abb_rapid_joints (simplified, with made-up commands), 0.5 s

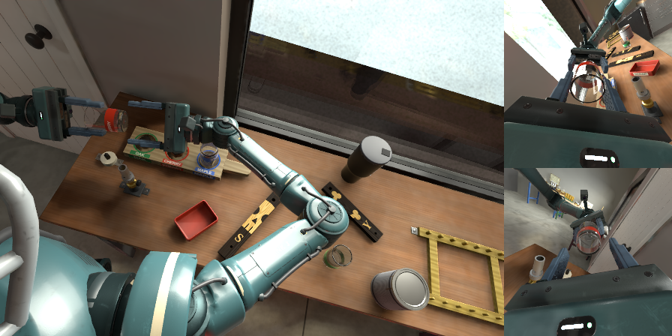R joints 70 56 -83 104 -7 42 -139, 440 -60 215, 0 100 -1, 77 1 64, 75. L joints 47 45 -53 105 141 -43 56, 440 19 216, 0 -100 0, -65 0 -76, 54. Torso joints 290. Base. Camera 65 -269 783, 45 -11 -89, 4 -99 14
T_ROB_R: MoveAbsJ [69.9,56.5,-83.0,104.5,-6.6,42.3,-139.3], v10, fine, tool0;
T_ROB_R: g_MoveTo 75.0;
T_ROB_L: MoveAbsJ [47.3,44.9,-53.2,105.3,140.9,-42.6,56.3], v10, fine, tool0;
T_ROB_L: g_MoveTo 53.6;
Set_torso [289.9];
Set_base [0.0,0.0,0.0];

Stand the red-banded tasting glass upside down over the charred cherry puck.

T_ROB_R: MoveAbsJ [70.1,50.8,-83.1,104.6,-8.4,36.6,-137.7], v100, fine, tool0;
T_ROB_L: MoveAbsJ [47.3,44.8,-53.1,105.3,141.0,-42.6,56.2], v10, fine, tool0;
T_ROB_L: g_MoveTo 50.9;
Set_base [0.0,-0.1,0.0];
